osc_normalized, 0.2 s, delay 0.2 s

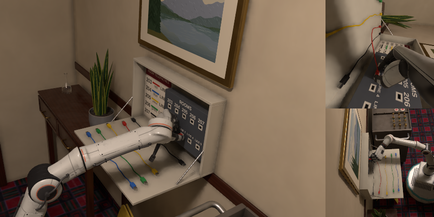R 730 288 103, 80 31 -52, -35 94 2, 8, tips 23 46 176, 22 85 178, 9 64 90, -15 60 80, -32 59 73. Base. Camera 298 -846 821, 27 86 -44, 96 -26 7

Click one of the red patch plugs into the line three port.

[-0.018, -0.008, 0.011, 0.000, 0.000, 0.000, 0.82, 0.000, 0.000, 0.000, -0.003, -0.006, 0.001, 0.000, 0.002, 0.017, 0.004, -0.011, 0.024, 0.002, -0.007, 0.030, 0.000, 0.000, 0.000]
